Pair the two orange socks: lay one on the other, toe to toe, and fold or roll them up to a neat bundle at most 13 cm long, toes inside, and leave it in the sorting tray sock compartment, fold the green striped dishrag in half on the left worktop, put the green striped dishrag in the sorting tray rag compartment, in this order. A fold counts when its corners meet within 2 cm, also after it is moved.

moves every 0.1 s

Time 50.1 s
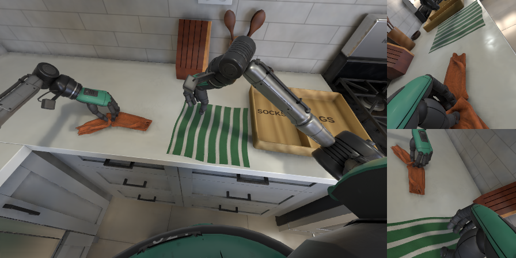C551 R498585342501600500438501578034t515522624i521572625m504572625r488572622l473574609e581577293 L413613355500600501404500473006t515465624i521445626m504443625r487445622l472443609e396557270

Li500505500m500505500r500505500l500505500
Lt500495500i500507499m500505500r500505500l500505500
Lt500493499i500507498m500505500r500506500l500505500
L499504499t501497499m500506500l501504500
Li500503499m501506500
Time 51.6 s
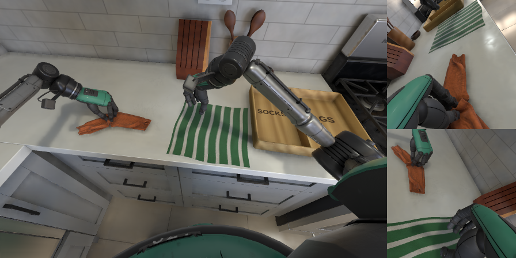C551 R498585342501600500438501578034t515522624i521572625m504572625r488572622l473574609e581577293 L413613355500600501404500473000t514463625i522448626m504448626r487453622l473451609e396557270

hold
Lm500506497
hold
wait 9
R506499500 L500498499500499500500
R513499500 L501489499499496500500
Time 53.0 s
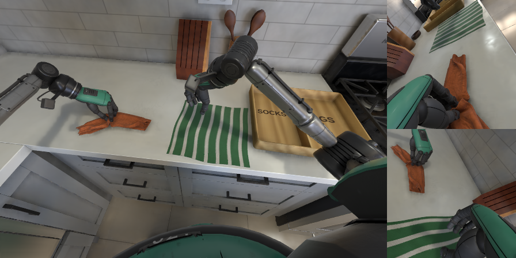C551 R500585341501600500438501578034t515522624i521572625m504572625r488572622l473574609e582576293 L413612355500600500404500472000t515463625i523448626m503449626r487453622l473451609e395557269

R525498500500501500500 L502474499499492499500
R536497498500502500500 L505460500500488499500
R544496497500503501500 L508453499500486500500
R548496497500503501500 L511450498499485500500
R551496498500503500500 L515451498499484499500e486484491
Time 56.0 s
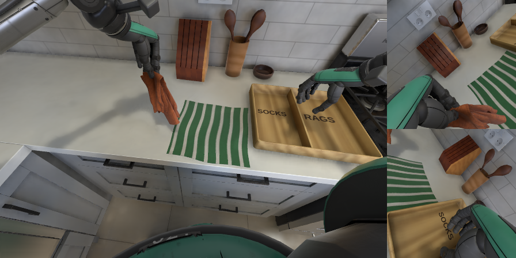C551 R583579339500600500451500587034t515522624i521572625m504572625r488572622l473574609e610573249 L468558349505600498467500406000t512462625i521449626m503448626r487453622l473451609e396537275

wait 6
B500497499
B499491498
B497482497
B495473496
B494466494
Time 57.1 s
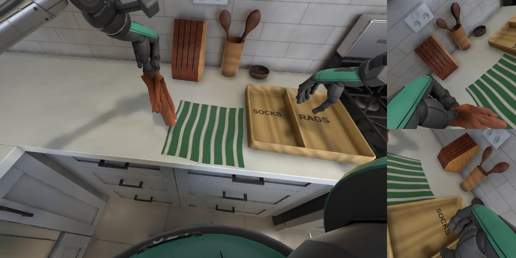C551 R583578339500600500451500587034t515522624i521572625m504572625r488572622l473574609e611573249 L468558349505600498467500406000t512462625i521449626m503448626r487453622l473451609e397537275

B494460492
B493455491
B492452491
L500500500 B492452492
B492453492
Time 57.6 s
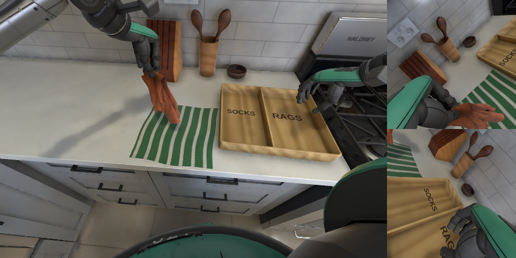C551 R583579339500600500451500587034t515522624i521572625m504572625r488572622l473574609e610573248 L468558349505600498467499406000t512462625i521448626m503448626r487453622l473451609e395537275

B493454491
B493458492
B494463493
B495470495
B497478496
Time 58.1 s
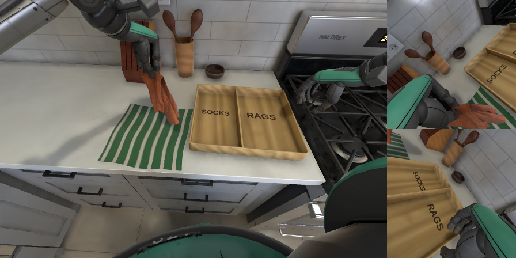C551 R583579339499600500451500587034t515522624i521572625m504572625r488572622l473574609e609573248 L468558349505600498467499406000t512462625i521448626m503448626r487453622l473451609e395537275

B498486497
hold
hold
hold
hold
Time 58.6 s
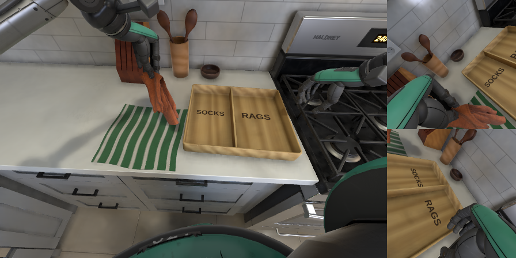C551 R583579339500600500451500587034t515522624i521572625m504572625r488572622l473574609e610573249 L468558349505600498467500406000t512462625i521448626m503448626r487453622l473451609e396537275

hold
hold
hold
hold
hold
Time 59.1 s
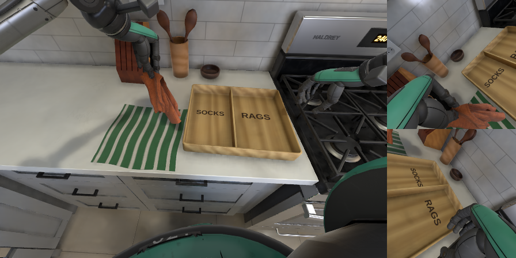C551 R583579339500600500451500587034t515522624i521572625m504572625r488572622l473574609e610573249 L468558349505600498467500406000t512462625i521448626m503448626r487453622l473451609e395537275

hold
hold
hold
hold
hold
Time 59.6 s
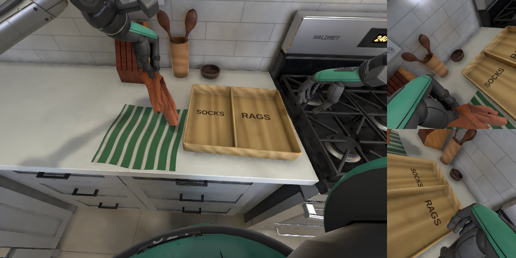C551 R583579339500600500451500587034t515522624i521572625m504572625r488572622l473574609e610573249 L468558349505600498467500406000t512462625i521448626m503448626r487453622l473451609e395537275

hold
hold
hold
hold
R498500503500497500500 L503499499
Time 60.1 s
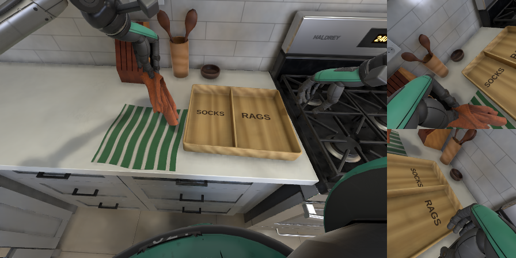C551 R583579339500600500451500587034t515522624i521572625m504572625r488572622l473574609e610573249 L468558349505600498467500406000t512462625i521448626m503448626r487453622l473451609e395537275

R496501508500494500500 L507499499500499500500
R493503516500489500500 L512499498500499499500
R491504522500484500500 L517499498500498499500
R489504526501482500500 L520499497500498499500
R488504527501481500500 L522499497499497499500
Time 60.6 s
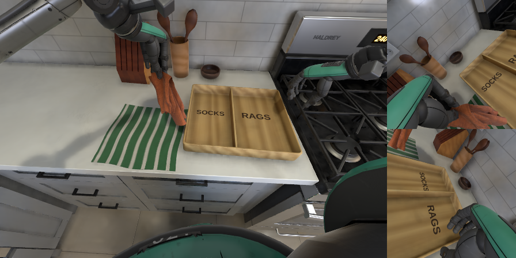C551 R579580348500600500433500575034t515522624i521572625m504572625r488572622l473574609e613566258 L475558348506600498469500405000t512462625i521448626m503448626r487453622l473451609e399537278

R488505527501480500500 L521499496499497499500
R488504526501480500500 L522498497500498499500
R488504525501482500500 L523499496500498499500
R490503522501484500500 L525501495500497499500
R493502516501488501500 L531505492500497498500
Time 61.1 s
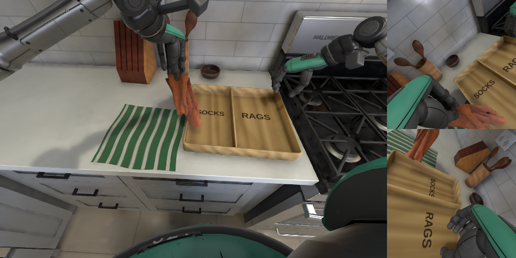C551 R573583361501600500413501548034t515522624i521572625m504572625r488572622l473574609e613555273 L487558346508600498474500404000t512462625i521448626m503448626r487453622l473451609e406537283

R495501510500493501500 L537509489500498498500
R498501504500497500500 L537515488500498499500e522502510
L531521489e518505507
L520527495500499499500e510510503
R499499500 L510532502
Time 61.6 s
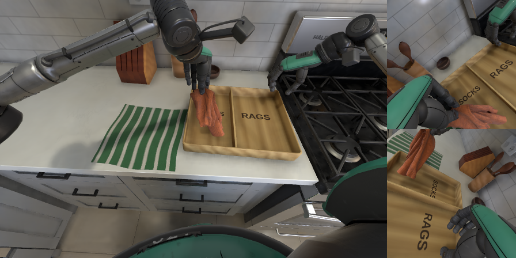C551 R572584363500600500409500542034t515522624i521572625m504572625r488572622l473574609e610556277 L503567342510599498477500403000t512462625i521449626m503448626r487453622l473451609e415539287

L504531513
L505527522
L507522529
L509518534
L509515537
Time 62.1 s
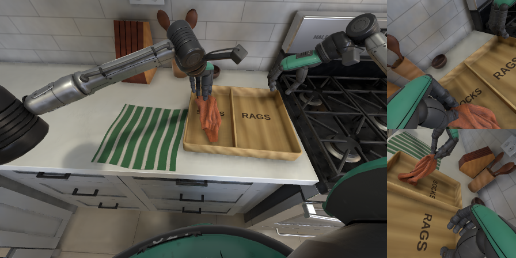C551 R572584363501600500410501543034t515522624i521572625m504572625r488572622l473574609e611556277 L507580353510599497477500403000t512462625i521449626m503448626r487453622l473451609e423545288

L509514538
L509514538e530495506
L509513537e530487506
L508511534e531484505
L506511530e532490503
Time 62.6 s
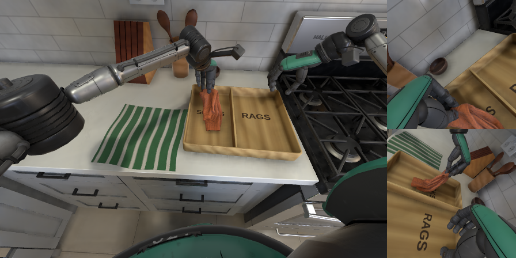C551 R572584363501600500410501543034t515522624i521572625m504572625r488572622l473574609e611556277 L512588372510599497476499403000t512462625i521449626m503448626r487453622l473451609e439541291

L504507522
L503505514
hold
hold
L499499501
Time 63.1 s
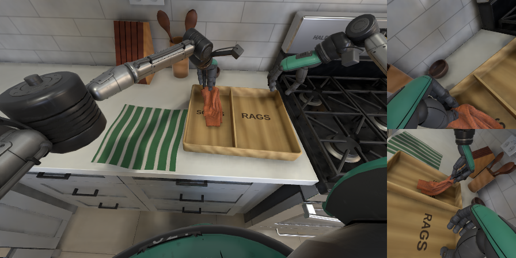C551 R572584363500600500410500543034t515522624i521572625m504572625r488572622l473574609e611556277 L513591379510599497477500403000t512462625i521449626m503448626r487453622l473451609e447541291

hold
hold
hold
hold
L500501495499497500500
L500503489498495501500
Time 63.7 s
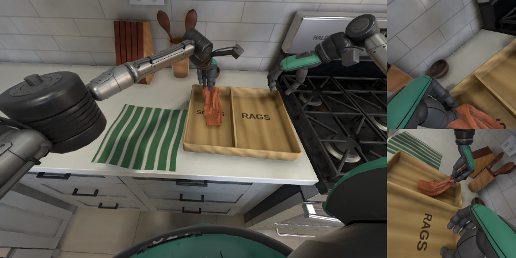C551 R572584363500600500410500543034t515522624i521572625m504572625r488572622l473574609e611556277 L513591379510599497478500402000t512462625i521449626m503448626r487453622l473451609e447541291

L500505482497492502500
L500506477496490503500
L501506473496489503500
L501506471495488503500
L501507470495488503500e495498501
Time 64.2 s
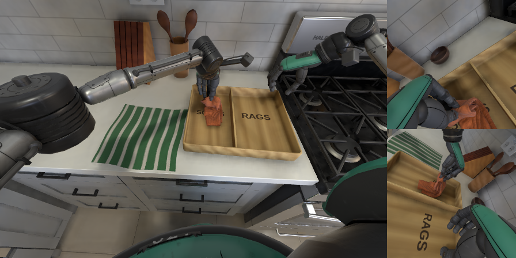C551 R572584363500600500410500543034t515522624i521572625m504572625r488572622l473574609e611556277 L513594366507599493496493400000t512462625i521449626m503448626r487453622l473451609e442541291

L501508471495488503500
L501510472495489503500
L501512473495489503500
L501515477495489503500
L501517482496490502500
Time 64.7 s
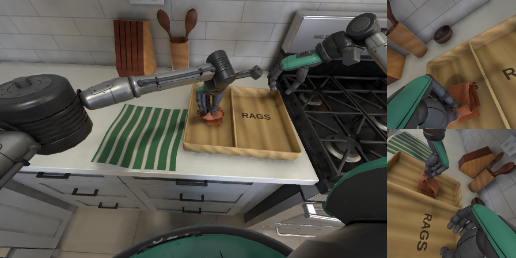C551 R572583363500600500410500543034t515522624i521572625m504572625r488572622l473574609e611556277 L514600352505599486518486403000t512462625i521449626m503448626r487453622l473451609e442542291

L501516488497493502500
L500512493498495501500
L500506498
hold
hold
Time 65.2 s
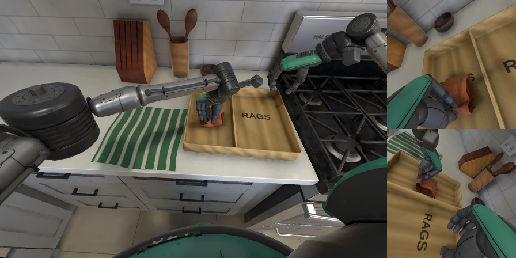C551 R572583363500600500410500543034t515522624i521572625m504572625r488572622l473574609e611556277 L514605349505599484526483405000t512462625i521449626m503448626r487453622l473451609e443545291

hold
Lt505482493i499510496m501504497r500498500l499498500
Lt504495497i500498499m501495499r499488501l498492501
Lt504510499i500485501m501484500r499477502l498479501
Lt503516500i500485499m500484500r500479500l500478500
Lt502519501i500481499m500486500r501487499l502485499
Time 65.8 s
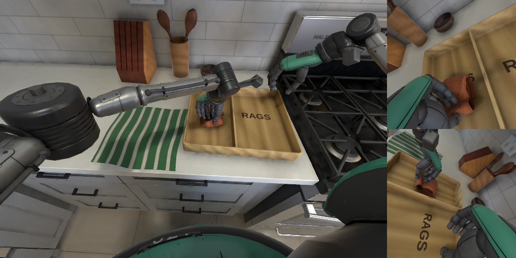C551 R572583363500600500410500543034t515522624i521572625m504572625r488572622l473574609e611556277 L514605349505599484525483405023t515472624i521436626m504432626r487432623l471430610e443545291

Lt500510500i500490499r501495498l502493499
Lt500503500i500495500m500498500
Lr500499500
Li500501500
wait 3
L499498500
L499495500
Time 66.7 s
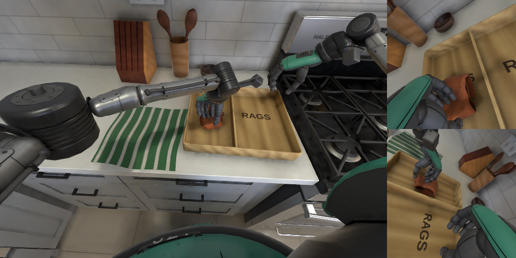C551 R572583363500600500410500543034t515522624i521572625m504572625r488572622l473574609e611556277 L514604349505599484525483405034t515478624i521429625m504429626r487428622l473426609e443545291

L500490500
L500483499
R499500500 L499479499500503500500e496487502
R497499500500499500500 L498478499500507500500
R494499500500498500500 L496480498501512500500
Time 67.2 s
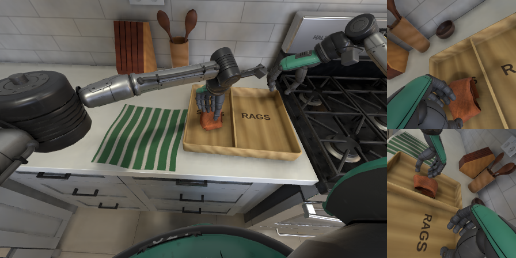C551 R571584363500600500409500542034t515522624i521572625m504572625r488572622l473574609e610556278 L513596349504599484519483403034t515478624i521429625m504429626r487428622l473426609e441541292

R490500500501497500500 L495483497501516499500
R486501500501497500500 L492486496501518498500
R482501500500497500500 L490488495501519498500
R477501500500497500500 L487490493501519499500
R472502500500496500500 L485491491502519499500
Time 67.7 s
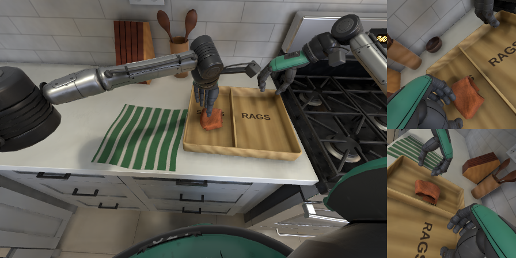C551 R562584363500600500407500537034t515522624i521572625m504572625r488572622l473574609e608558280 L508589346500599485486486402034t515478624i521429625m504429626r487428622l473426609e429539291

R469502501500497500500 L482493490502520498500
R465503501500497501500 L480495489501520498500e467499491
R461504501500497501500 L478497488501519498500
R458504501500497500500 L477498487501519498500
R456504502500497500500 L475500486501519499500
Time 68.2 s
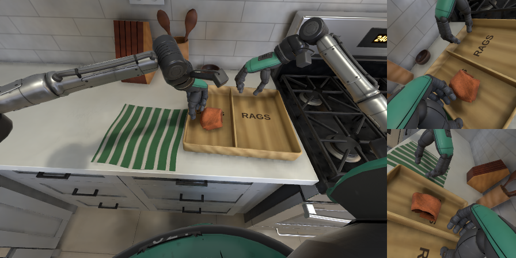C551 R542586364500600500405500531034t515522624i521572625m504572625r488572622l473574609e601563287 L497587340498599489452489413034t515478624i521429625m504429626r487428622l473426609e412539285

R454505501500496500500 L473501485501519499500
R452506501500497500500 L472503485501519498500
R450507501501497500500 L472504485501519498500
R448507502501497500500 L471505484501519499500
R447508502500497500500 L470506483501519499500e473502477
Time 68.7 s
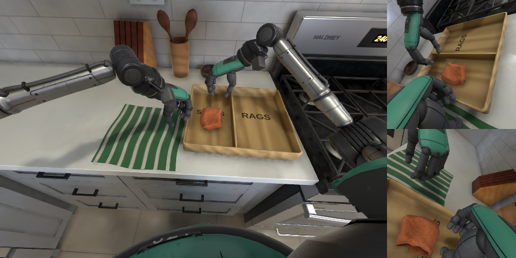C551 R516590365500600500403500525034t515522624i521572625m504572625r488572622l473574609e587568296 L483589331497600492425493434034t515478624i521429625m504429626r487428622l473426609e396542275

R447508501500497501500 L469507483501519498500
R447509501500497501500 L469509483501519498500
R446509501501497500500 L470510483501520499500
R446510501501497500500 L470510484502520499500
R447511501500496500500 L470511484502519499500
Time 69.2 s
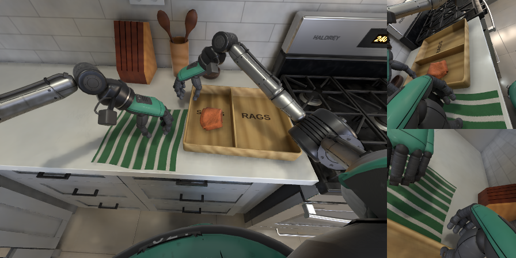C551 R488595365500600500402500520034t515522624i521572625m504572625r488572622l473574609e568570304 L467594323498600496407497464034t515478624i521429625m504429626r487428622l473426609e385545262

R447512501500496500500 L470513483501519499500
R448512501501497501500 L470514483501519499500
R450513501501497501500 L471514485501519499500
R453513501501497500500 L473514486501519499500e492501486
R457513501501497500500 L475514486501519499500
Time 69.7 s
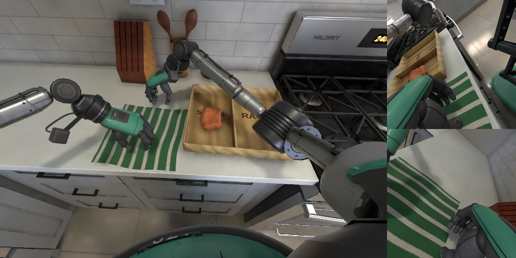C551 R462602366500600500401500513034t515522624i521572625m504572625r488572622l473574609e547568308 L452602315499600499400499497034t515478624i521429625m504429626r487428622l473426609e379547252

R465512501500498501500 L480512489501516499500
R476509501500499501500 L486508492501511499500
R487504501 L493505496501506500500
L497502498
R500500500
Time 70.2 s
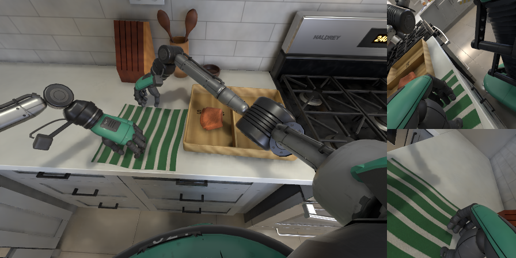C551 R453605366500600500401500512034t515522624i521572625m504572625r488572622l473574609e536566308 L446605312500600501401500512034t515478624i521429625m504429626r487428622l473426609e377548249

hold
hold
R501504499 L501504500
R502513498500499500500 L501511500
R503521497 L501518499499500500500
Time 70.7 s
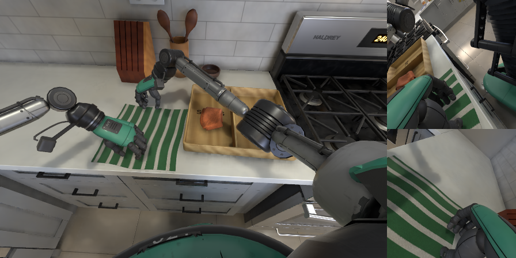C551 R453608366500600500401500511034t515522624i521572625m504572625r488572622l473574609e537567308 L447608312499600501401499512034t515478624i521429625m504429626r487428622l473426609e378549249

R503525497 L502522499
R503521498 L502520499
R502514498 L501513499
R501510499 L500508499
R501508500 L499507500t500499500m500499500
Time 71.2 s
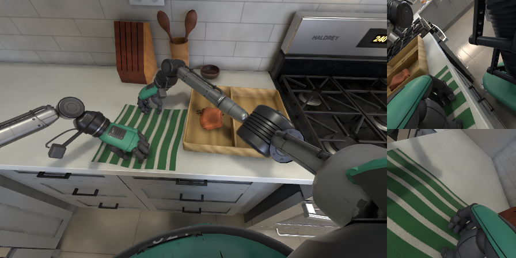C551 R453614365499600501401499511034t514523624i521572625m504572625r488572622l473574609e536570307 L447614312499600501401499511034t515479624i521430625m504430625r487428622l473426609e378552250

R501507501t501504500i500496500m500496500r500495500l500496500 L499505500t500495500i500503500m500504500r500505500l500504500
hold
R501506500i500496500m500496500r500495500l500496500 L499504500499500499500m500504500r500506500l500504500
Rt501504500i500496500m500496500r500495500l500495500 Lt500495500i500503500m500504500r500506500l500505500
R500505500t501504500i500496500m500496500r500495500l500495500 Lt501495500i500503500m500504500r500506500l500505500
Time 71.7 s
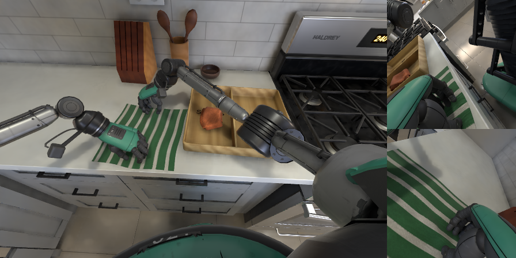C551 R454614365499600501401499511026t514525624i521567625m504566625r488565622l472568610e537570307 L447613312500600500401500511028t514477625i521434625m504435625r487436622l472432610e379552250

Ri500496500m500496500r500495500l500495500 Lt501494500i500503500m500504500r500506500l500505500
Rt501504500i500496500m500496500r500495500l500494500 L500503500t501494500i500503501m500504501r500506500l500506500
R501505501t501504500i500496500m500496500r500495500l500494500 Lt501493499i500503500m500504500r500506500l500506500
Rt501504500i500496500m500496500r500495500l500494500 Lt501493500i500504500m500505500r500506500l500506500
Rt501505500i500496500m500496500r500495500l500494500 Lt500494500i500505500m500505500r500506500l500506500
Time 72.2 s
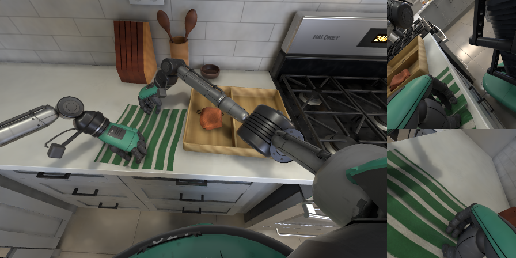C551 R454614365499600501401499511017t515529624i521561625m504560625r488557622l472559610e537570307 L447613312500600500401500511015t515470624i521438625m504442625r487446622l472441610e378552250

Ri500496500m500496500r500495500l500494500 Lm500505500r500506500l500506500
R500504500t500505500i500496500m500496500r500495500l500494500 L499504500t500494500i500505500m500505500r500506500l500506500
Rt500505500i500496500m500495500r500495500l500494500 Lt500494500i500505500m500505500r500505499l500506500
Rt500505500i500496500m500495500r500495500l500495500 Lt500493500i500505500m500505500l500505500
R501505501t501505500i500496500m500495500r500495500 Lt500492499i500506500m500506500
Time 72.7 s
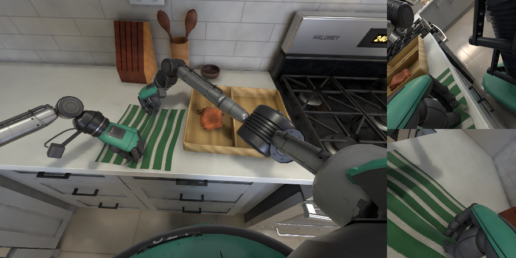C551 R454614365499600501401499511004t514535624i521555625m504553625r488549622l472550610e537570307 L447613312500600500401500511003t515465625i521445626m504449626r487453621l472450610e379552250

Rt501505500i500495500m500495500 L500504500t500491499i500506500m500505500
Rt500505500i500495500m500495500 Lt501493499i500507498
Rt500506500i500495499m500495500 Lt501492498i500505499m500502499
Rt500503499i500498499m500499499 L499504501t502484495i499507497m501505498
Rt501511497i500494498m501497499 Lt503477492i499510496m501506497
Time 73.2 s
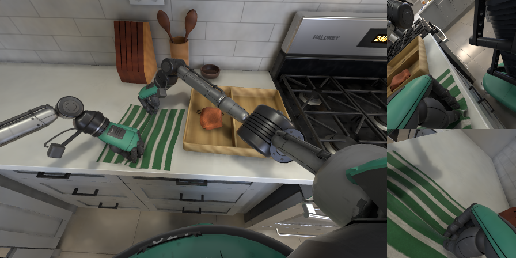C551 R454614365499600501401499511000t515536625i521552626m504549626r488547622l472549610e537570307 L447613312500600500401500511000t514464626i521449626m504452626r487453621l472451610e379552250

Rt502518494i499490497m501495498 Lt503476492m501507497
Rt502521492i499488495m501493497 L499503500
R501505500t502521492
R501505500 L499504500
Rt502522492
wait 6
L499503500
hold
L500504500
hold
L499504500
hold
hold
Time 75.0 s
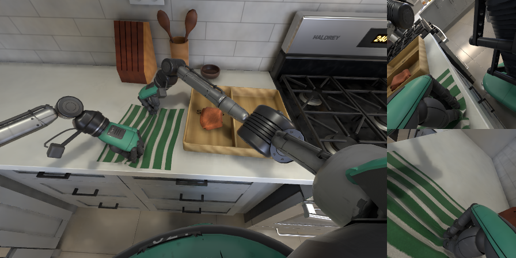C551 R454614365499600501401499511000t515537625i522548625m504549626r488547622l472549610e537570307 L447613312500600500401500511000t514462626i523450626m505451626r487453621l472451610e379552250

R500500501500500500500 L499498500
R499493501501500500500 L498491501
R498479501503500501500 L496478502
R496467501504499502500 L495467502
R492461502505499503500 L492462503
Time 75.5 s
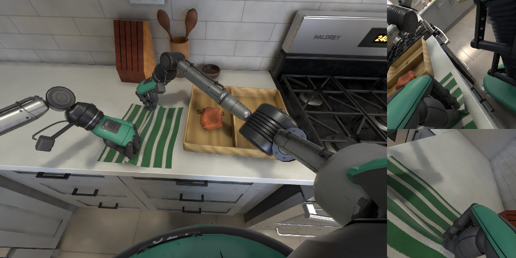C551 R453606365498600504401498511000t515537625i522548625m504548626r488547622l472549610e539569307 L446605312500600500401500511000t514462626i523450626m505451627r487453621l472451610e378549248

R488460504506500503500 L488461505
R483463506506500503500 L483463507
R479466508506500503500 L479466509e497485500
R475470509506499503500 L474470512
R472473510506499503500 L472474513
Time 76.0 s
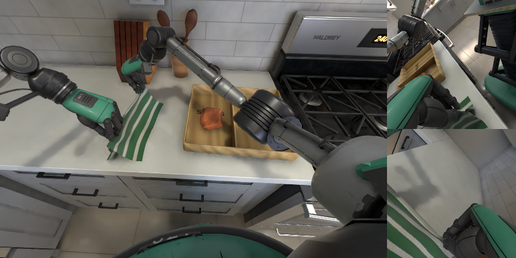C551 R443588369492599515401491509000t515537625i522548625m504548626r488547622l472549610e533561310 L436586316500600500401500511000t514462626i523450626m505451627r487453621l472451610e376543248

R470479510505500503500 L470479513
R471483510505500503500e478474503 L471482513
R477488509504500502500e484476502 L477488510
R486491507503500502500e490483501 L485493506
R494496503 L494496503
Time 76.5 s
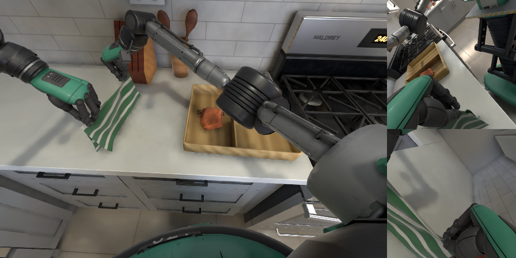C551 R430580374488597522401486508000t515537625i522548625m504548626r488547622l472549610e522549311 L424579321501600499401501511000t514462626i523450626m505451627r487453621l472451610e376540249

hold
L501500500
hold
hold
hold
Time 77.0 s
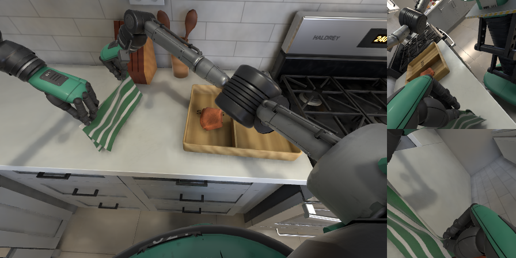C551 R430579374488597522401486508000t515537625i522548625m504548626r488547622l472549610e522549311 L423578322500600500401500511000t514462626i523450626m505451627r487453621l472451610e376540250

hold
hold
hold
hold
hold
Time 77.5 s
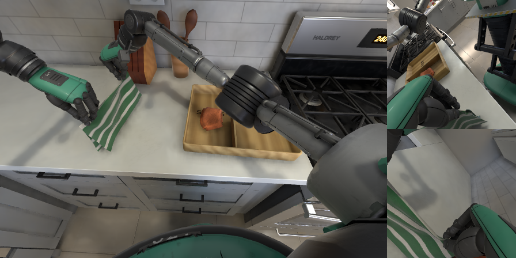C551 R430579374488597522401486508000t515537625i522548625m504548626r488547622l472549610e522549311 L423578322500600500401500511000t514462626i523450626m505451627r487453621l472451610e376540250

hold
hold
hold
R501502500498500499500 L501502500
R503504500496501498500 L503506499
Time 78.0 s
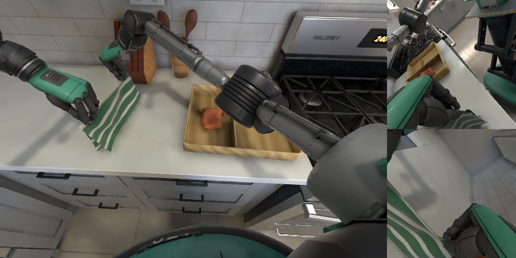C551 R430580374488597521401486508000t515537625i522548625m504548626r488547622l472549610e521549311 L423579322500600500401500511000t514462626i523450626m505451627r487453621l472451610e376540250

R508509499494501497500e502494503 L509512498
R514515499494501497500e510497505 L516517497
R523520499495501497500e520506506 L523521497
R528521497495501498500e526514505 L528522497
R532523496495501498500e529518504 L532523495
